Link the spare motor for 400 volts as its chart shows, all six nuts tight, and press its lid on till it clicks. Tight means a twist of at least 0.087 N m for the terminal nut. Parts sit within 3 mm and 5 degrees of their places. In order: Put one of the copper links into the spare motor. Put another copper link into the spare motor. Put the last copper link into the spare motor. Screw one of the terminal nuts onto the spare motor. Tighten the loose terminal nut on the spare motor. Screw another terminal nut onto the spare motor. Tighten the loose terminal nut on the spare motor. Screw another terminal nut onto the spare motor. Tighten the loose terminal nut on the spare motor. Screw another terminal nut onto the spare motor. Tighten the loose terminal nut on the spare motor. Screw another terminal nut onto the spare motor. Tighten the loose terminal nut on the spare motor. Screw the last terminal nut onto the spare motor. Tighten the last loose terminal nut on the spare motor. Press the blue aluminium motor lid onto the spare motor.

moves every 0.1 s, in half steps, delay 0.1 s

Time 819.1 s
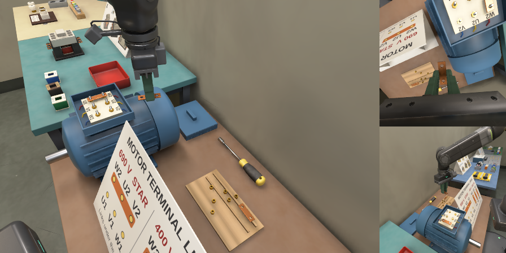C545 R470579360501600500472500596015e426470294

R388506535500472503500
R395528529501474502500
R408544522501476502500
R431548513501482502500
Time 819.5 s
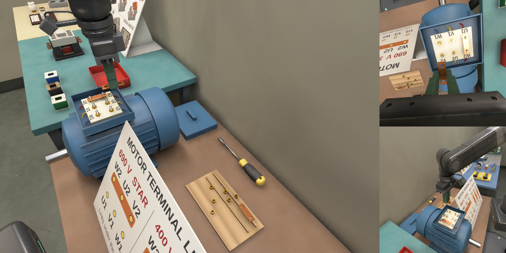C545 R447582367501600500453500588015e419471296

R457544506501488502500
R480534503
R492522499500498500500
hold
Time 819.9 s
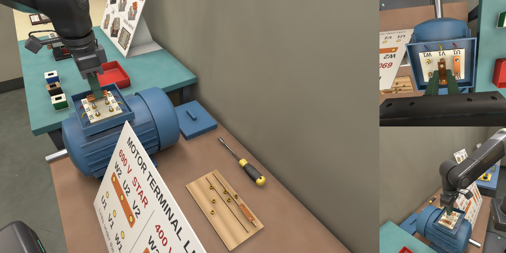C545 R438590369500600500446500584015e417473301

R499502498
hold
hold
hold
hold
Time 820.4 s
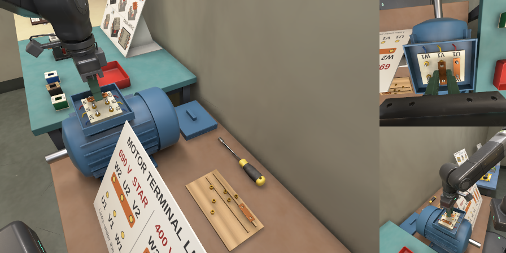C545 R438591369501600500446500584015e417473301

R503498498
R505498496
hold
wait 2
R500506497
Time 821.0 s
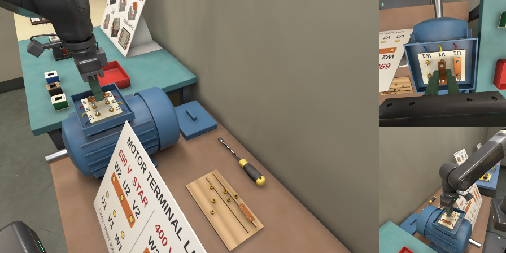C545 R439591369501600500446500584015e417473301

R500514497
R499518498
R499516498
R500516497
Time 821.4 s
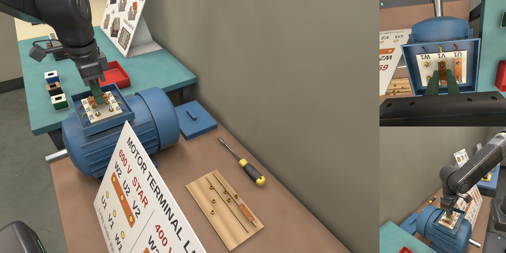C545 R438594369501600500446500584015e417474303

R500514497
R500508497
R500502497
hold
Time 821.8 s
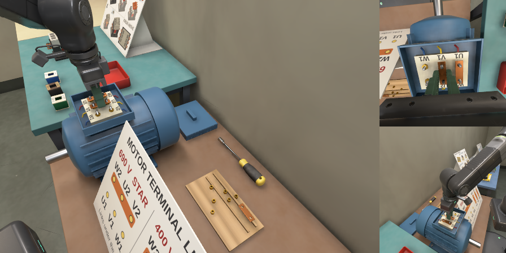C545 R438596369500600500446500584015e417474304

hold
R500500497500500500510
R500500497500500500508
hold
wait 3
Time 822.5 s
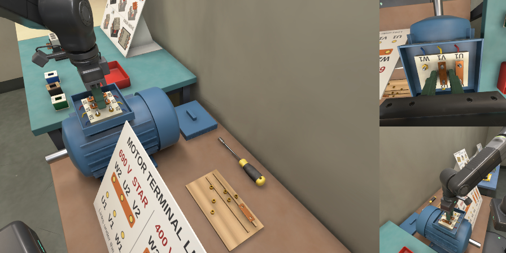C545 R439597369500600500446500584023e417474305

R503490498
R509476495500502500500
R523460490501498502500
R542450482501490502500
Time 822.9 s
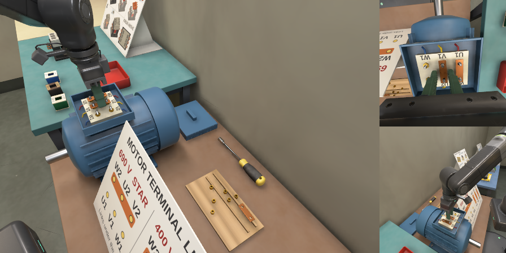C545 R440593368500600500447500585023e418473301

R568452470500480500500
R593462457499468498500
R609478448500456500500
R614496444500448500500
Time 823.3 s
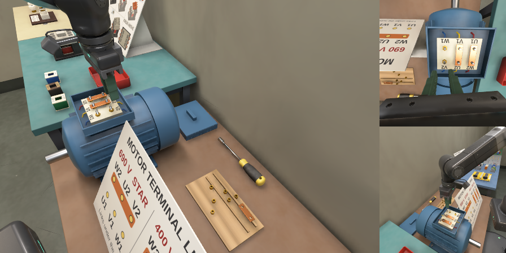C545 R456584362500600500432500573023e424470294

R614516444499440498500
R611530444500432497500
R606542444500428497500
R604552444499426498500
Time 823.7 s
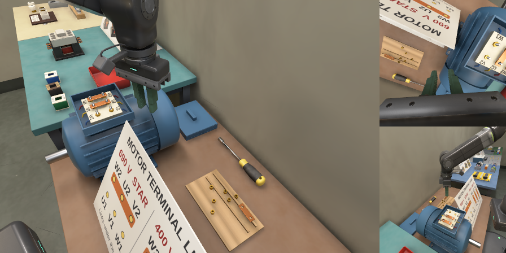C545 R480588350499600501406499535023e435472295

R600560447499426498500
R597566449500426497500
R595570449500428497500
R591576451499434498500
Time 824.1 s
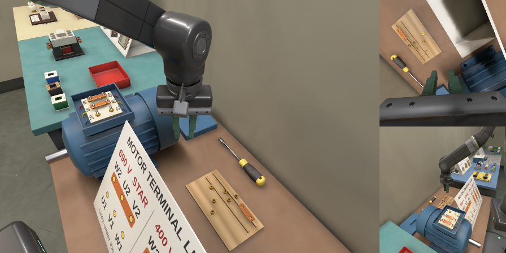C545 R499600341499600501401499488023e447477299

R588580454499442498500
R585584453500450497500
R582588456500468497500
R579592458500490497500
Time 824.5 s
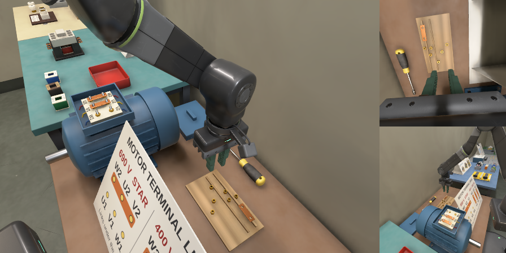C545 R521619330499600500417499444023e469491304

R574592462499504498500
R567590465499512498500
R555580472502512499500
R538564480502508499500
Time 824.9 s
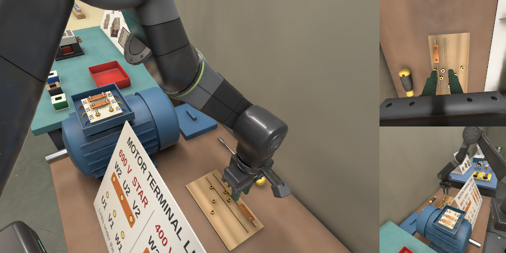C545 R537638322499600500415499447023e486506305

R521546488
R508530494499502498500
R502516499
hold
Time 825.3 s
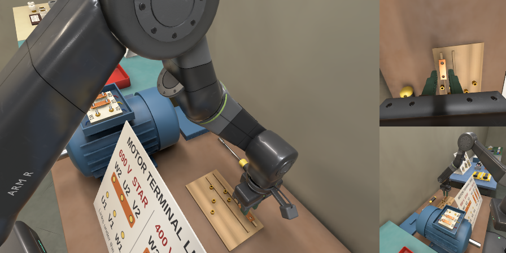C545 R541647320499600500414499449023e490513306

hold
R497498500
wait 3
R496498501
hold
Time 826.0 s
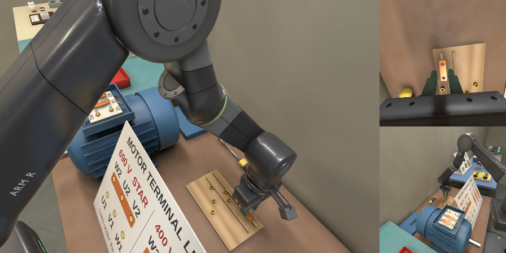C545 R541648320499600500414499449023e490513306

hold
hold
R497508500500502500500
R496518501
R496520501
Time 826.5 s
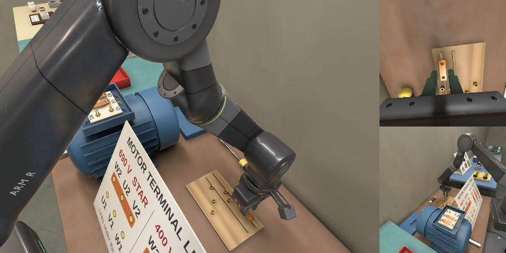C545 R541648320499600500414499450023e490513307

R497516500
R499508498
hold
hold
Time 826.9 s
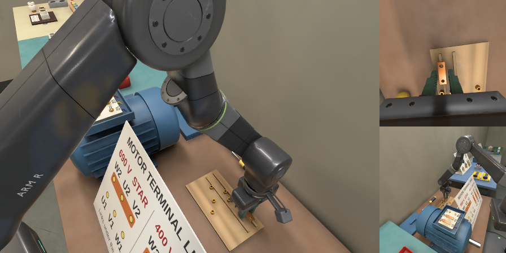C545 R540652320499600500414499450023e492516308

R498498501502500499477
hold
hold
hold
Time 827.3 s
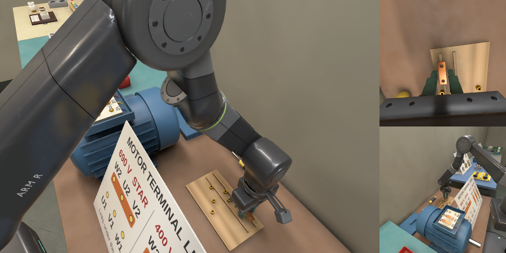C545 R541652320500600501413500450019e492515308

hold
hold
R499492498
R499480498
R497474500
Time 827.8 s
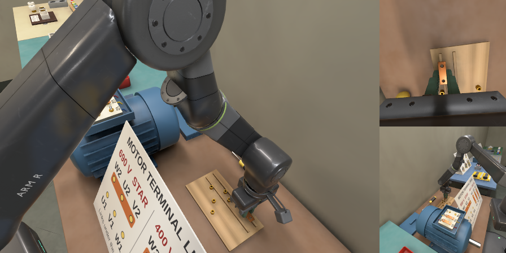C545 R541652320500600500414500450015e492515307

R497476500
R497486500
hold
hold
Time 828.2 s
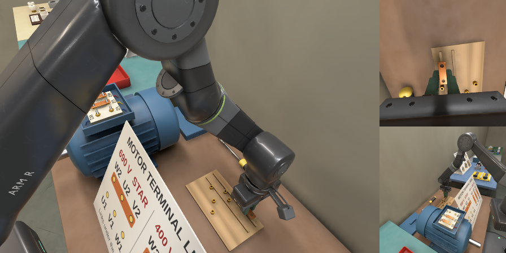C545 R540647320500600500414500450015e490512306

R491476505500498500500
R479452512
R459428525500508500500
R440412537500522500500
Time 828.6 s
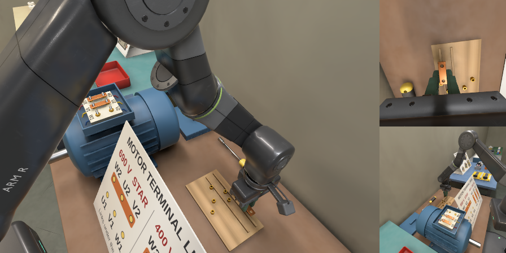C545 R538641322500600501414500450015e484505306

R429404546500536500500
R425404546498548501500
R422406546498556501500
R420408547501562502500
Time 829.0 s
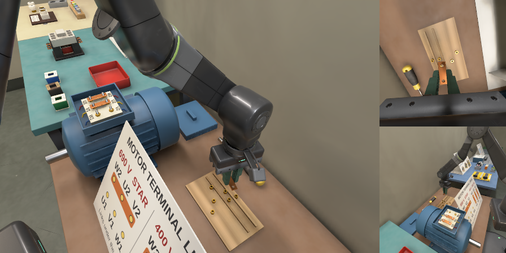C545 R523621331500600500403500477015e466489305

R417410547501568502500
R416410545500572503500
R413414545500572503500
R411416545501572502500
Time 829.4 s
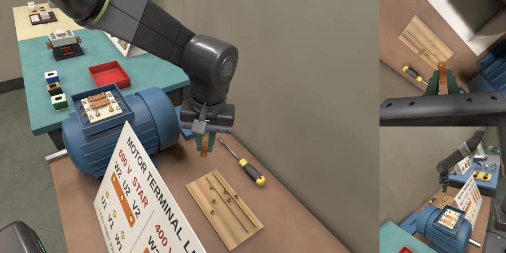C545 R505601341500600500404500527015e448478300

R405420544500570500500
R401426545501566502500
R395436544501560502500
R390446541500554503500
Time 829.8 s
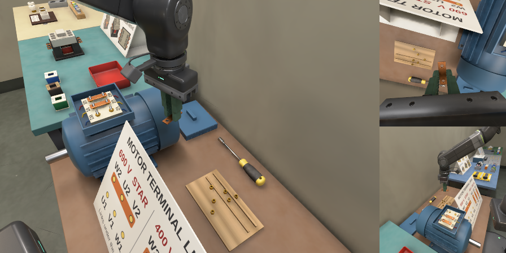C545 R484585351501600500429500570015e433471293

R383466539500544503500
R379486534501532502500
R383514529
R392534524501502502500
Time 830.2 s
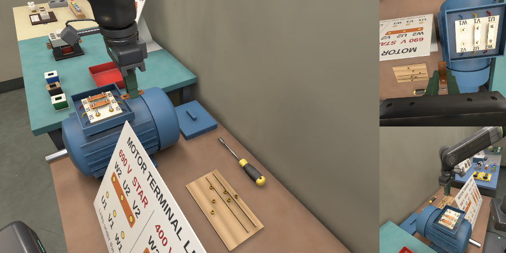C545 R459579358501600500452500588015e422469290

R418546516500494503500
R448546508501490502500
R472536504
R488524501
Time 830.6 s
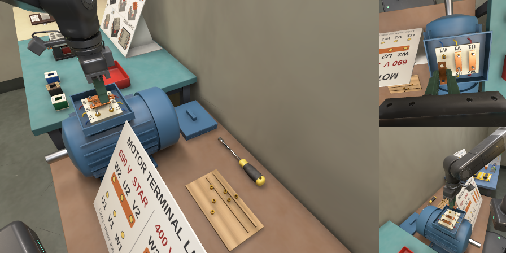C545 R444589361500600500448500585015e419470295

R497510500500498500500
hold
hold
hold
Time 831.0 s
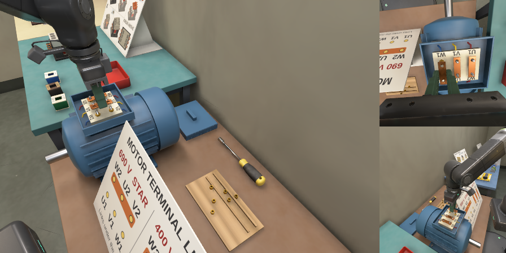C545 R443591361500600500447500585015e419471296

hold
R503500498
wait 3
R500508497
R500514497500498500500
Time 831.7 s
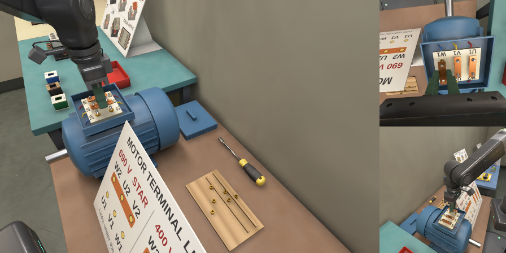C545 R443591361500600500447500585015e419471297

R499518498
R499518498
R500516497
R500512497
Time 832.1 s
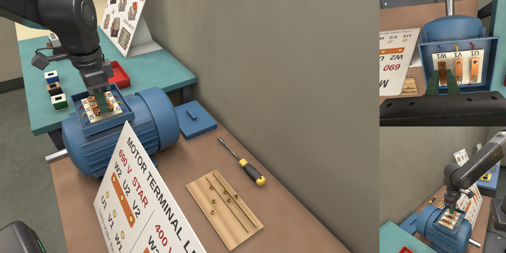C545 R443595361500600500446500584015e419472299

R500508497
hold
hold
R500500497500500500510
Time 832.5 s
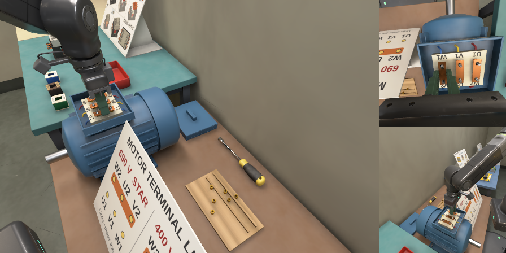C545 R443596361500600500446500584015e419472300

R500500497500500500508
hold
R500500500
R504492499
R509476498500502500500
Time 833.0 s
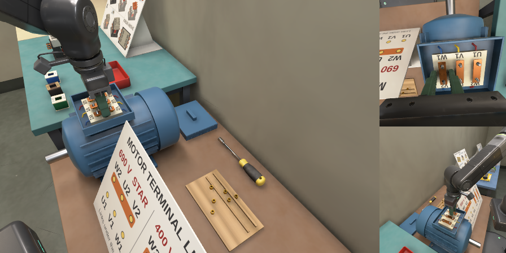C545 R443596361500600500446500584023e419472300

R523460494501508502500
R545450493501514502500
R575450492500510500495
R602458491
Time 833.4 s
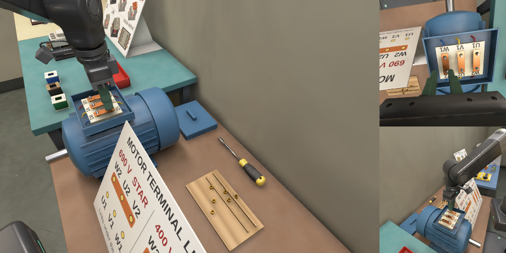C545 R449589361500600500451499587023e421471296

R617478487500486500500
R620508482500468500500
R617536477499450498500
R607560474500436497500
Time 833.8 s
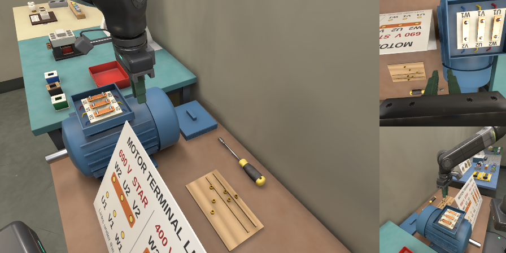C545 R475586358499600500439499579018e433473298

R596576470500426497500
R588586466500418497500
R581594464500414497500
R573600463500412497500
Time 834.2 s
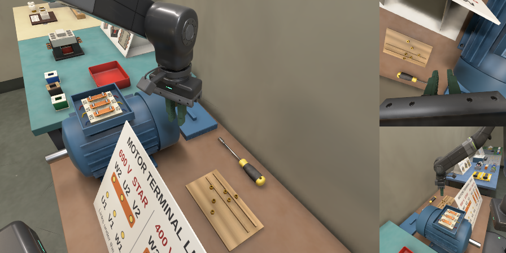C545 R496602352499600500406499535018e448482307

R566602464499412498500
R560606463500416500500
R552610466502424499500
R544612468500432497500
